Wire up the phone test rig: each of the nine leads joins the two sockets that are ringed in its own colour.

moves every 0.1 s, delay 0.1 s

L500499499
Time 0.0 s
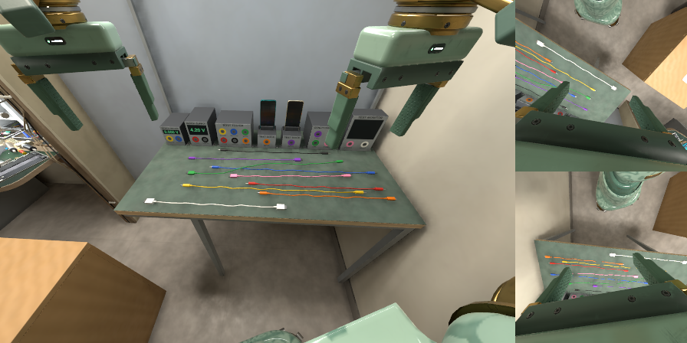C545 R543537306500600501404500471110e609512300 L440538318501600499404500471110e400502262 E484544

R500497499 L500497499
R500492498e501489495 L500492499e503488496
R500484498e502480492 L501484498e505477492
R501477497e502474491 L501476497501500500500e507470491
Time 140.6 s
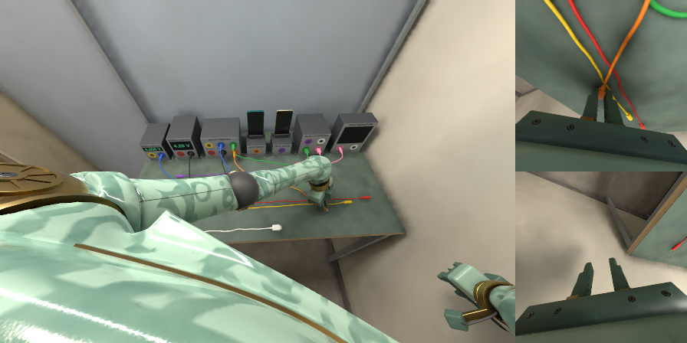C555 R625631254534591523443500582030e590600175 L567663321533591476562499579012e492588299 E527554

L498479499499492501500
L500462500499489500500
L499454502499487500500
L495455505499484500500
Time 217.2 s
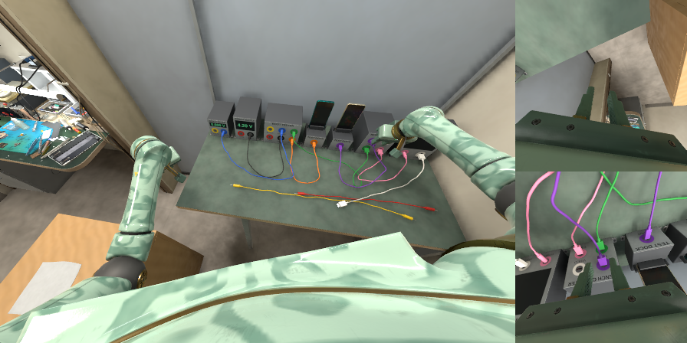C557 R627633371509589544401501517030e625567276 L414635341467587538425500434026e430606251 E489557

R482498470499482501500
R483500476499481501500
R484501480499480501500
R484502481499480500500
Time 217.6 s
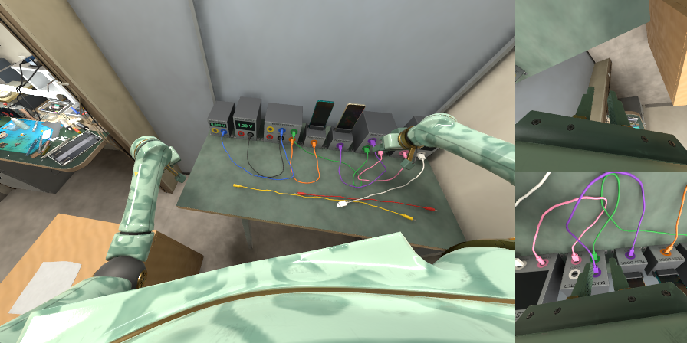C557 R620631359499590544400501495030e633557268 L414635341467587538425500434026e430606251 E489557

R484502482499480500500
R484502482499481500500
R485502482500481501500
R485502483500481501500
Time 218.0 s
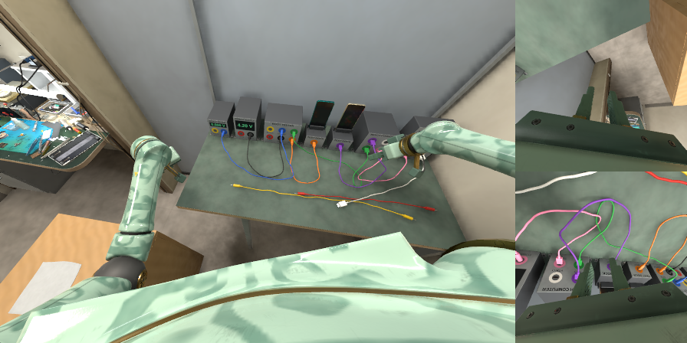C557 R614631352487590541406501467030e635550265 L414635341467587538425500434026e430606251 E489557

R485502483499480500500
R485501483499481500500
R485502482499481500500
R485502482500481500500
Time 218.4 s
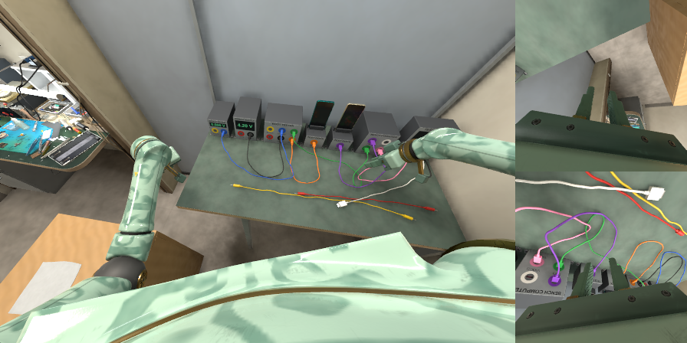C557 R607632344475590535418500442030e636545264 L414635341467587538425500434026e430606251 E489557

R485502481500480500500
R485501482499480500500
R486501482499481499500
R486502482500481500500
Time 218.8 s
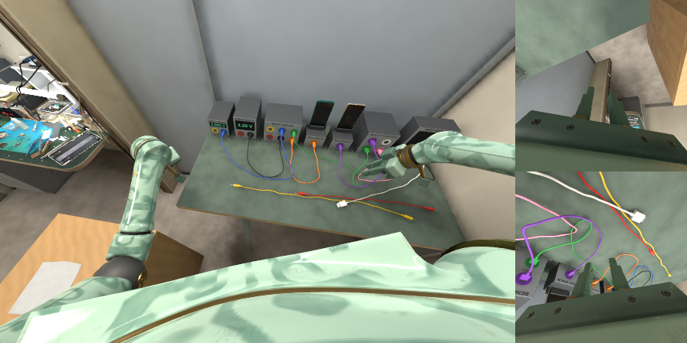C557 R601633337467590527438500422030e637543264 L414635341467587538425500434026e430606251 E489557

R486502481500481500500
R486502481499481500500
R486503481499480499500
R486504482500481500500
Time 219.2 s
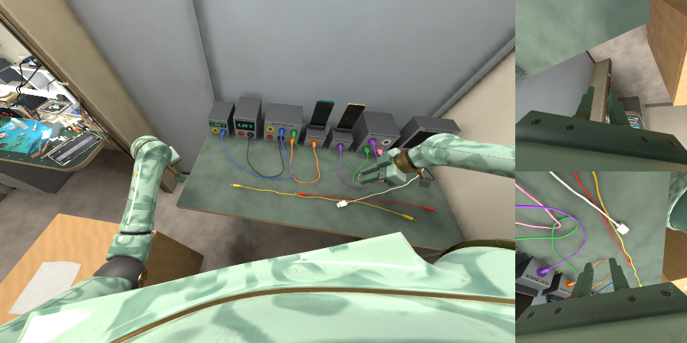C557 R595634329461591516462500408030e637542264 L414635341467587538425500434026e430606251 E489557

R487504483500481500500
R488506483500481500500
R489509484500481499500
R489513484499481499500
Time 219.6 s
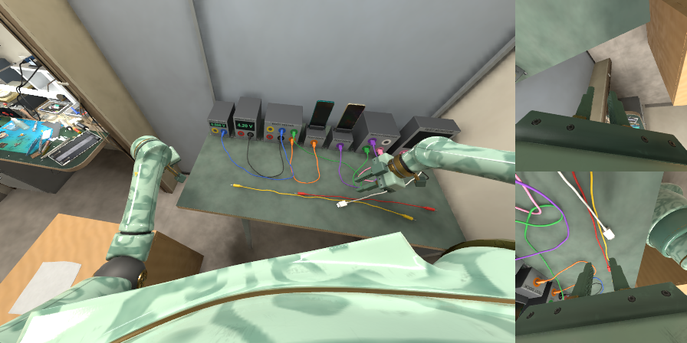C557 R590636322459591505489501401030e636545264 L414635341467587538425500434026e430606251 E489557

R491520487499481500500
R494528490500482500500
R497535494500484500500
R499536497500487499500
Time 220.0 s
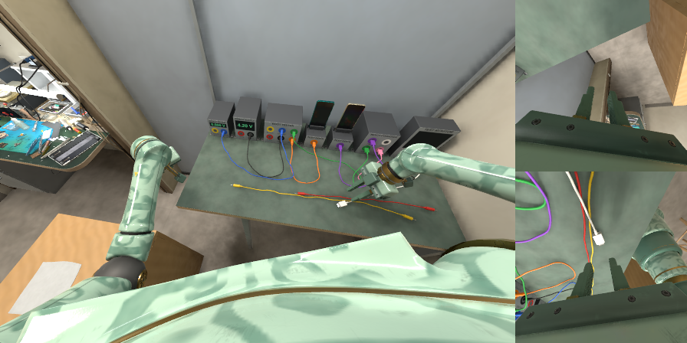C557 R586644316459591493516500401030e634557263 L414635341467587538425500434026e430606251 E489557

R500525499500493499500
R500511500
R500503500
hold
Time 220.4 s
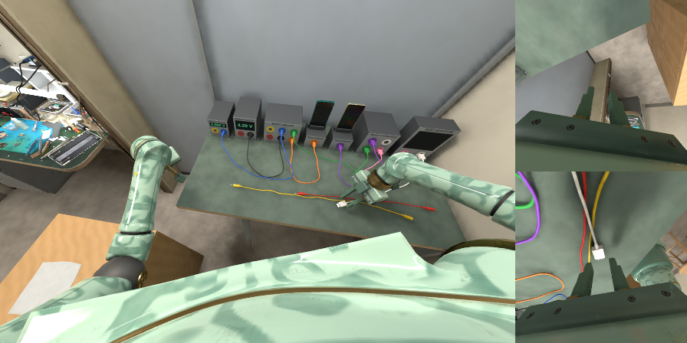C557 R586655316461591488528500404030e630568263 L414635341467587538425500434026e430606251 E489557

hold
hold
hold
R503509500500501500497
R505518501500502500500
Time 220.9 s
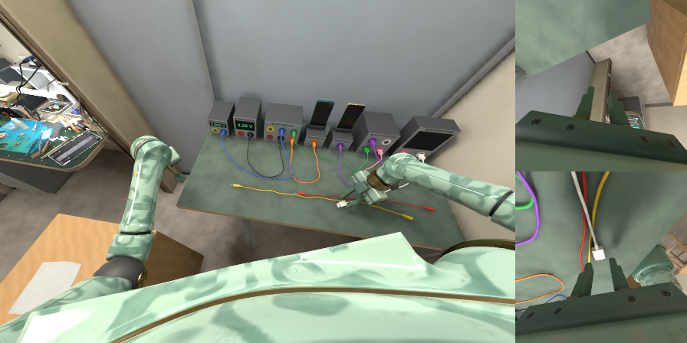C557 R586655316461591488528500404030e630568263 L414635341467587538425500434026e430606251 E489557

R504519501
R501513500
R500507499
R500503499
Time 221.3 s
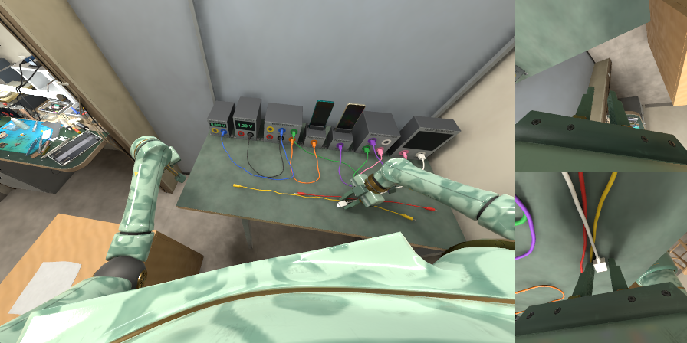C557 R587662316461591489526500403026e627573263 L414635341467587538425500434026e429606251 E489557

R500503499500500500497
hold
R500503498499500500476
hold
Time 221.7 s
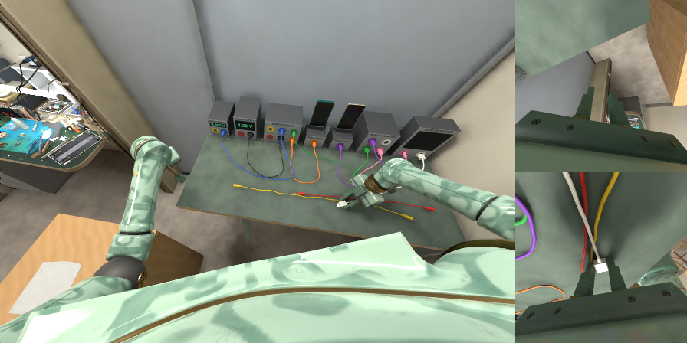C557 R587662316460591490526501403024e627573263 L414635341467587538425500434026e430606251 E489557

hold
hold
hold
hold
R500491498499503499500
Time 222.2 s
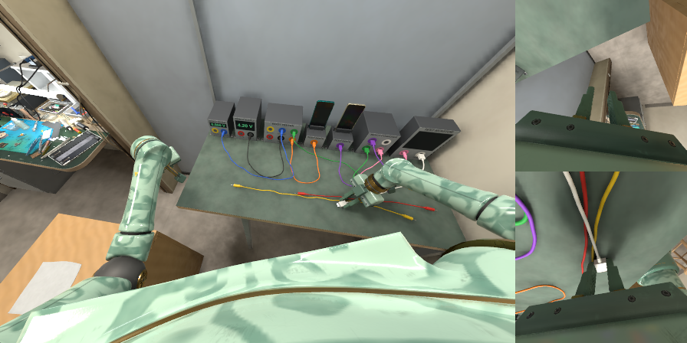C557 R587662316460591490526501403020e627573263 L414635341467587538425500434026e430606251 E489557

R500477498499506499500
R500461501500510500500
R501453502500513501500
R505456506500516501500
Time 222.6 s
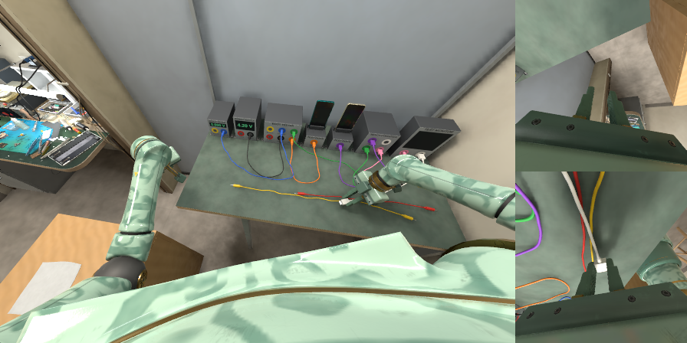C557 R587653316460592493517500402020e631565262 L414635341467587538425500434026e429606251 E489557

R510464511500518501500
R514475515500519500500
R517483517500520500500
R519490519500520500500
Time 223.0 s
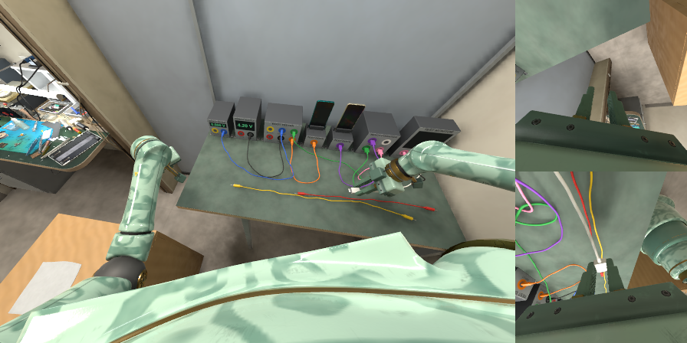C557 R591638321460591503493500400020e636547263 L414635341467587538425500434026e430606251 E489557

R520494520500520500500
R521497521500520500500
R522499521500520500500
R522500521501520500500
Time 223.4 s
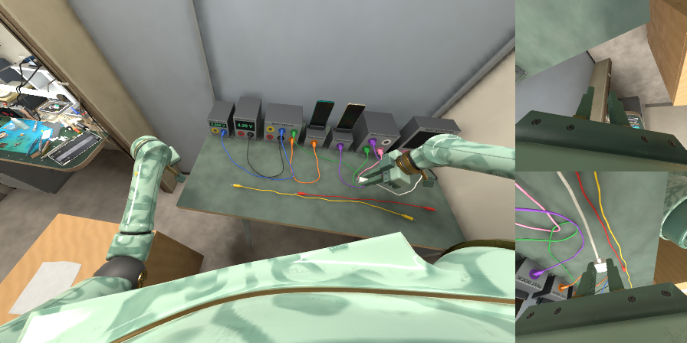C557 R599635329462591514464500407020e637543264 L414635341467587538425500434026e430606251 E489557

R522499521501519500500
R522499521500519500500
R522499521500520500500
R523500520500520499500
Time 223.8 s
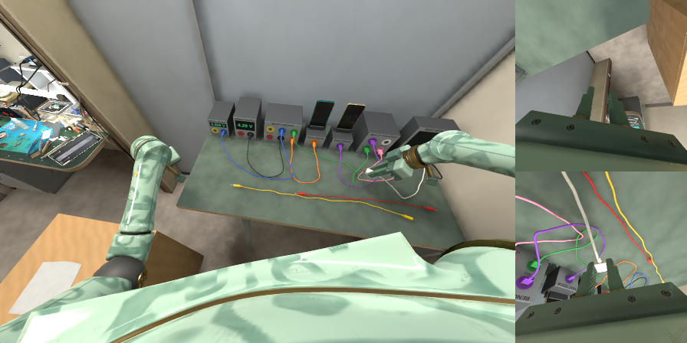C557 R609635338467591524439499421020e636546264 L414635341467587538425500434026e430606251 E489557

R523500520500520499500
R522499520501519500500
R522499520501519500500
R523499520500520500500
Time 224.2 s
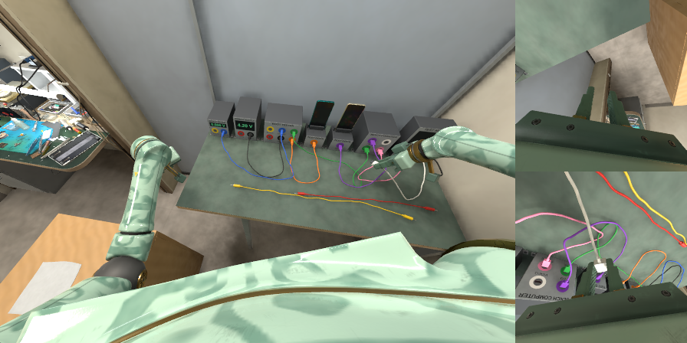C557 R618636346476591533419500441020e635551265 L414635341467587538425500434026e430606251 E489557

R523499520500520499500
R523499520501520499500
R523500519501520500500
R523500519500520500500
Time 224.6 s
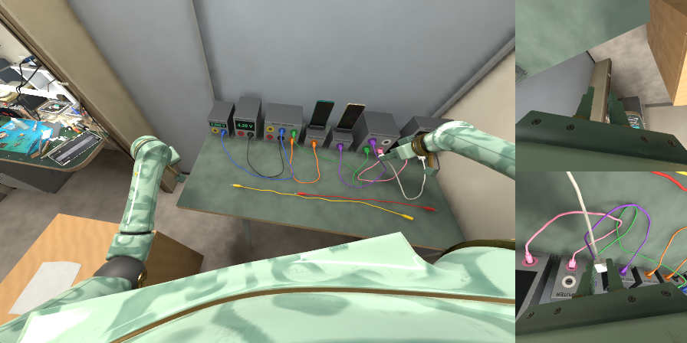C557 R628635355486591538406500467020e633557267 L414635341467587538425500434026e430606251 E489557

R522501519500519500500
R521504520500519499500
R519508519500520499500
R514513519501518499500
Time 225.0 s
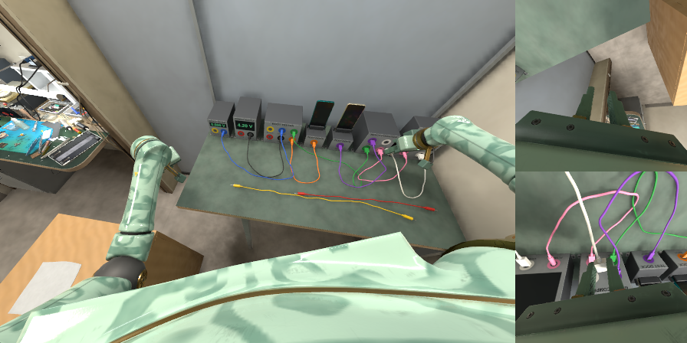C557 R637637363497591540400499494020e628563273 L414635341467587538425500434026e430606251 E489557

R509517518501515499500
R504513514500509499500
R502505508
R501500503
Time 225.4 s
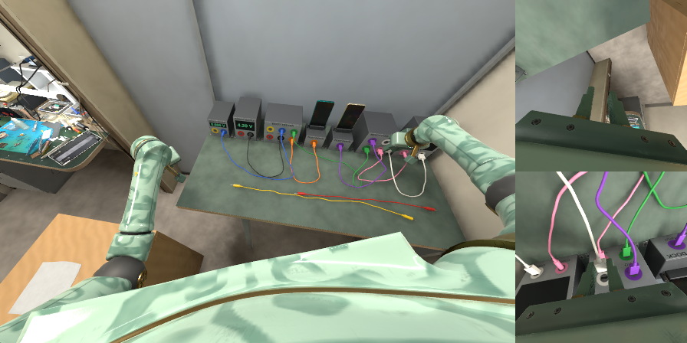C557 R641643370506591540401500515020e621570281 L414635341467587538425500434026e430606251 E489557

hold
hold
hold
hold
R501497501503500500500
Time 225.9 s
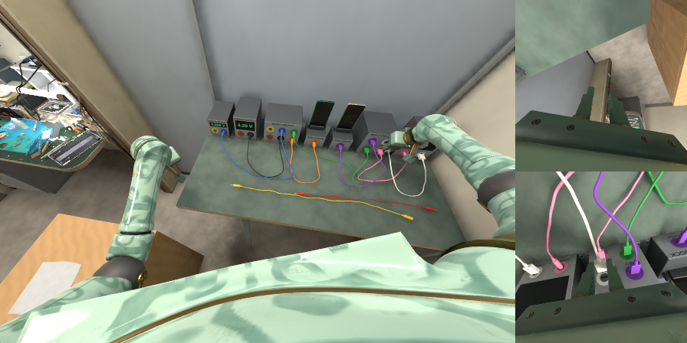C557 R641643371507591540401501516020e620570283 L414635341467587538425500434026e430606251 E489557

R501496503505500499500
R501496505505500499500
R501497506
R501498506
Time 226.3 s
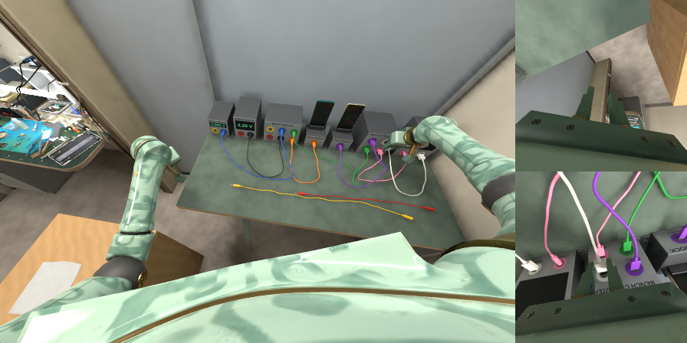C557 R642642373508589545401500516020e621570281 L414635341467587538425500434026e429606251 E489557

R501499505
R501499505
R501499505501500500500
R501500505
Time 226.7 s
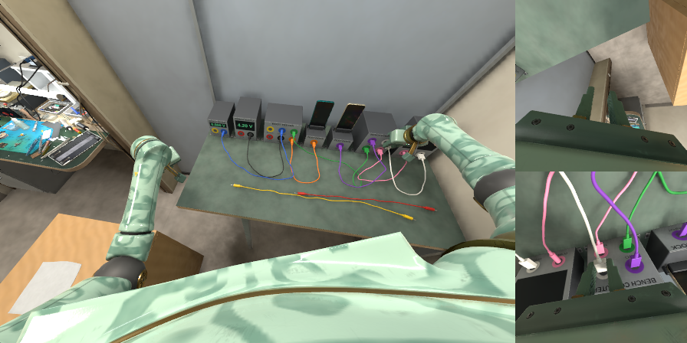C557 R642641375507589544401500516020e619570284 L414635341467587538425500434026e430606251 E489557

hold
hold
hold
R502500508
R503500512
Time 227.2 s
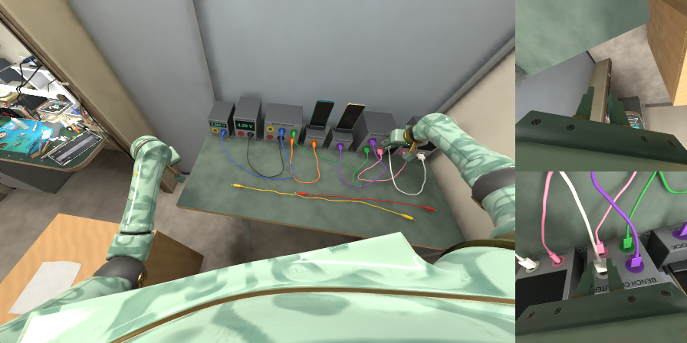C557 R642641375507589545401500516020e619571285 L414635341467587538425500434026e430606252 E489557

R503500513
hold
hold
hold
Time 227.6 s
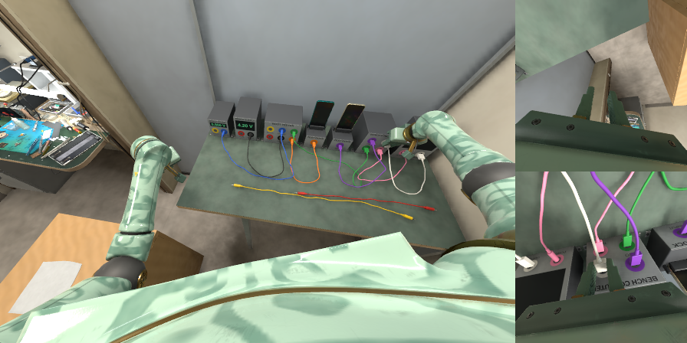C557 R643641377507590543401500515020e616571288 L415635341467587538425500434026e430606252 E489557

R502499503
R501499499
R500499498
hold
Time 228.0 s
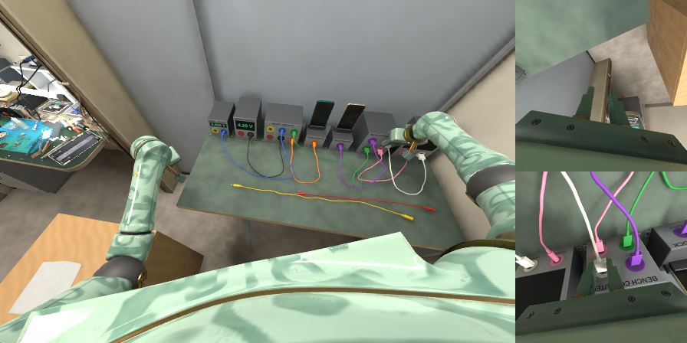C557 R643641376507589544401500516020e618571285 L414635341467587538425500434026e430606251 E489557

hold
hold
R500499499500500500514
hold
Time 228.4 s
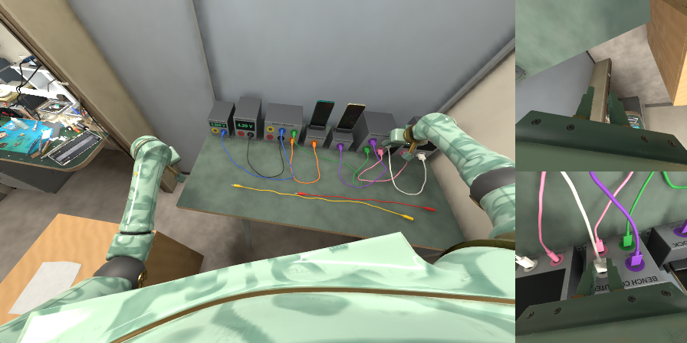C557 R642641376508589545401500516020e618571285 L414635341467587538425500434026e430606251 E489557

hold
hold
R499495497
R498487493
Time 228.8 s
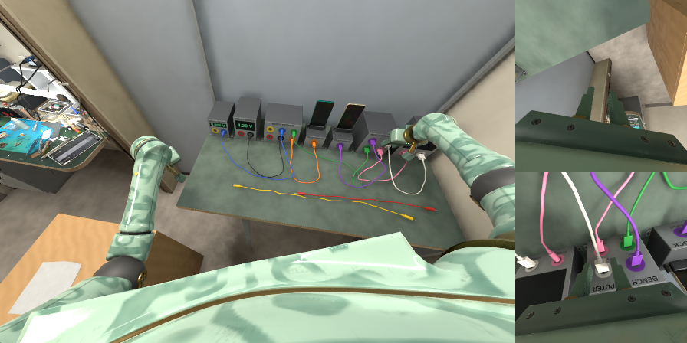C557 R643641376508589545401500516034e618571285 L414635341467587538425500434026e430606251 E489557

R498480485
R497475477
R492479467500497500500
R484487458499493500500
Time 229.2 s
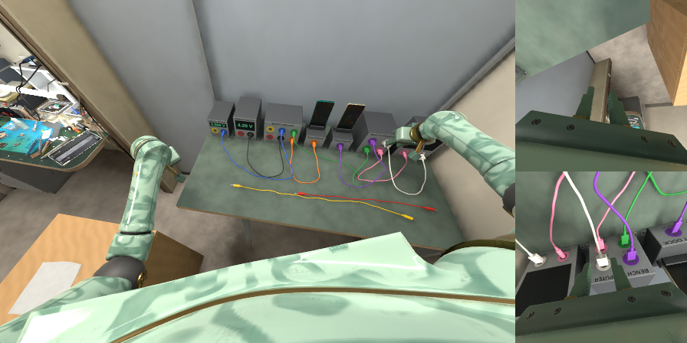C557 R642634370508589546401501516034e626565276 L414635341467587538425500434026e430606251 E489557

R477495454499488501497
R473500454498483501500
R472503456498481501500
R473504458498481501500
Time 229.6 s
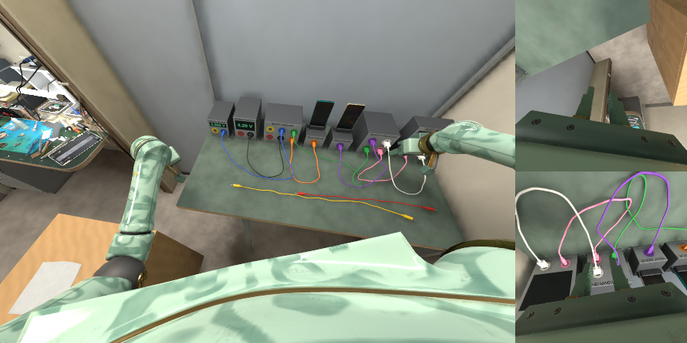C557 R634631353501589546400501501031e636545265 L414635341467587538425500434026e429606251 E489557

R473504459498482500500
R473503459499482500500e498469499
R473503459499481500496e497476500
R473503458499481500500e497479499
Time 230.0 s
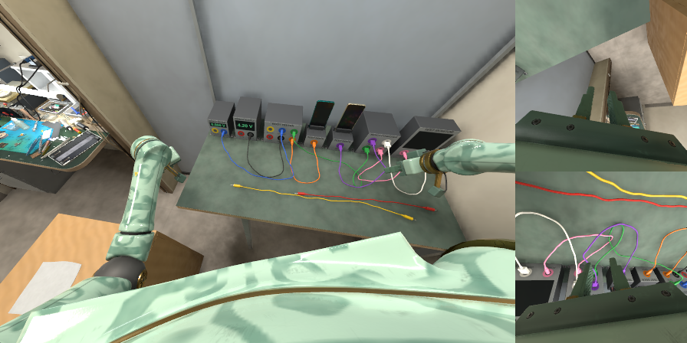C557 R622632336489590543403501474031e636527265 L414635341467587538425500434026e430606251 E489557

R473505457498481500496e498484497
R472504458499481500500
R473504458499481500500
R472504458499482500500
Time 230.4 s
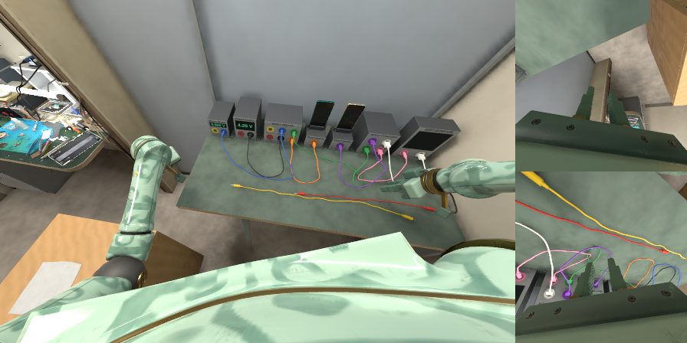C557 R612634318479590537414501449025e636520263 L414635341467587538425500434026e430606251 E489557

R472504457498482499497
R472504458499482499500
R475503461499483500500
R479503468499486500500
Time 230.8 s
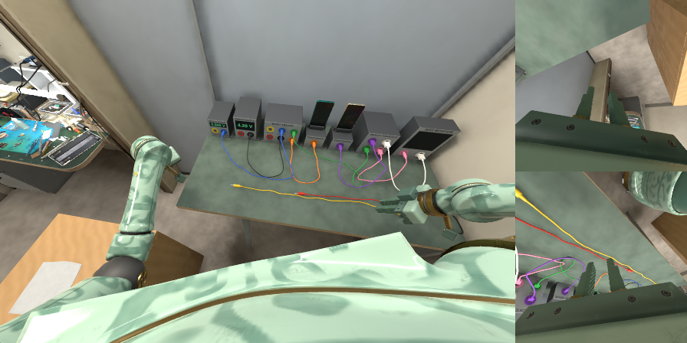C557 R600635301471591529431501428022e637521257 L414635341467587538425500434026e429606251 E489557

R486502477499490500500
R493501489
hold
hold
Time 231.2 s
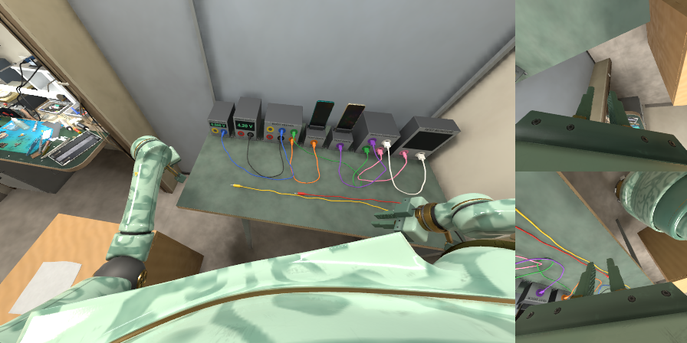C557 R594635292467591524442500419022e638521254 L414635341467587538425500434026e430606251 E489557

hold
B500500503
B500500514
B500501528
